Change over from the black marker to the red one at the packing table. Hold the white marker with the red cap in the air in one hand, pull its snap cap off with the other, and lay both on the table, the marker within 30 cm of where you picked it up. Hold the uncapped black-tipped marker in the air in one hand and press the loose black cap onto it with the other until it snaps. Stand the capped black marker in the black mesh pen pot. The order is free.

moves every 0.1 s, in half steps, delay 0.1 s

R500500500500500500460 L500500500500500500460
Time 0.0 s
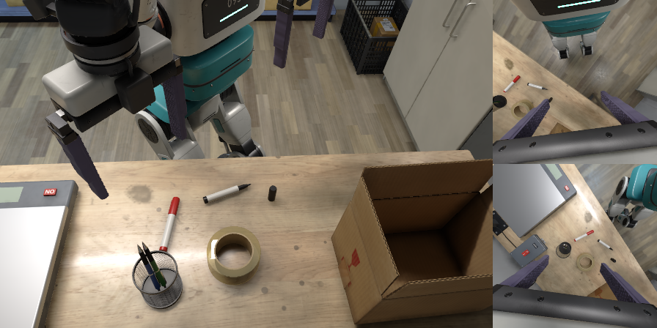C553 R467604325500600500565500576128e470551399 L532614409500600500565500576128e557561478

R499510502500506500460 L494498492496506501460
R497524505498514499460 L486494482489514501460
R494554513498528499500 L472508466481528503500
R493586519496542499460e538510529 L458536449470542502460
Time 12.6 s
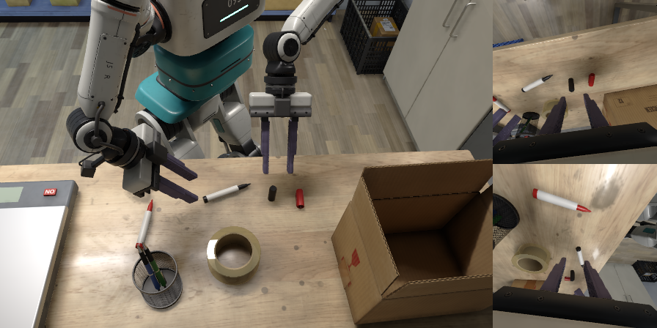C553 R478669357555582515485493599045e463553387 L523667367503581441600500505044e564584462

R524512519492464490500 L489516495
R519516515494476492500 L493518494
R512518509497486495500 L496518493
R505512503499494498500 L499512496
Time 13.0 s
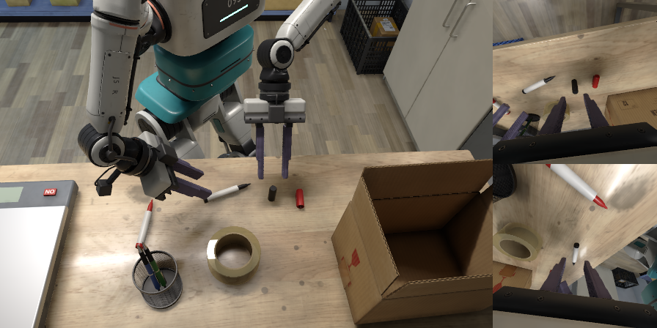C553 R482672361556579524461500592045e461555382 L521670366503581441600500505044e562586459

hold
R499500502500500500500
hold
R502504501 L500504500
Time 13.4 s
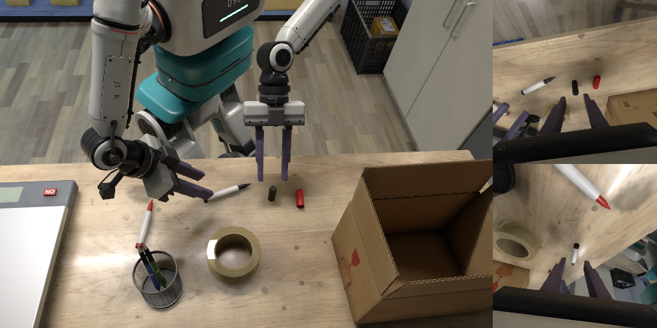C553 R483673361556579525459500591045e460556381 L521671365503581441600500505044e562587459

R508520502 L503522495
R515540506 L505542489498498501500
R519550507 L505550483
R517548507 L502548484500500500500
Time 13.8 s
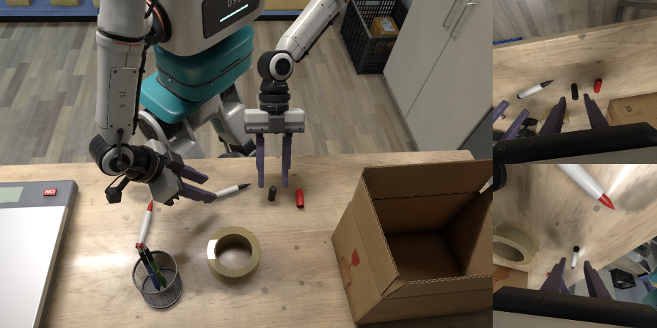C553 R485679362556579525459500591045e461558378 L522678364503580441600500506044e562590457

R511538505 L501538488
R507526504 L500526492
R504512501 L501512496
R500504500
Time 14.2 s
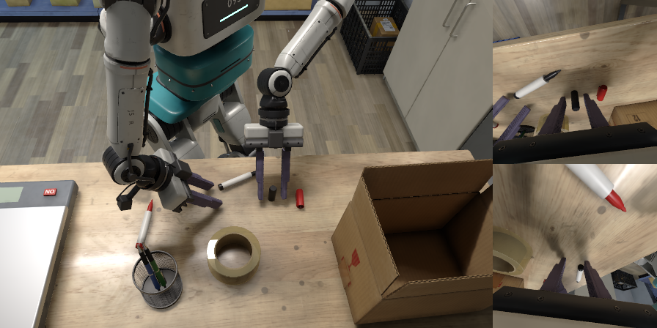C553 R487686363556579525459500591045e462564372 L522685361503581441600500506044e561596454

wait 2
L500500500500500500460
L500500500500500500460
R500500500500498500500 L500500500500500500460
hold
